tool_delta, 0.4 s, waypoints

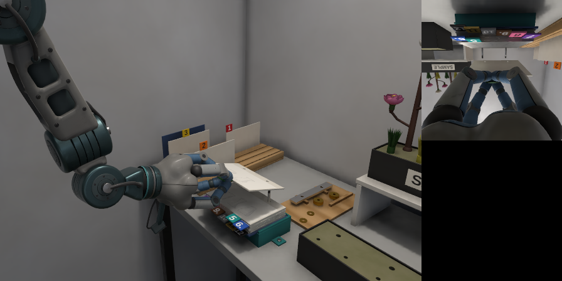R 17 327 609, 79 27 54, -24 -69 69, 3, tips 0 -11 156, 11 0 156, 0 11 157, -11 0 156. Base. Camera 471, -1 37 93, 100 2 0

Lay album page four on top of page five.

R504497500498498501497t499519489i470500477m498468476r532500477 B500500500
